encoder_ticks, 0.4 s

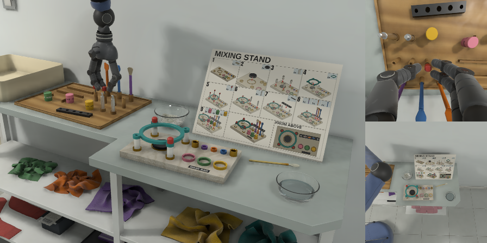R joints 100 12 -114 87 -66 13 57, 802 61 83, -2 4 -100, -34 94 5, 22, tips 0 -23 176, 15 22 178, -15 21 178. Torso joints 741. Base. Camera 134 -1137 518, 62 68 -40, 75 -66 3
3190,2179,746,3042,1297,2190,2691,22,0,-23,176,15,22,178,-15,21,178,741,0,0,2048

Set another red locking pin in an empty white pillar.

3190,2179,746,3042,1297,2190,2692,8,0,-14,176,15,15,178,-15,14,178,742,0,0,2048
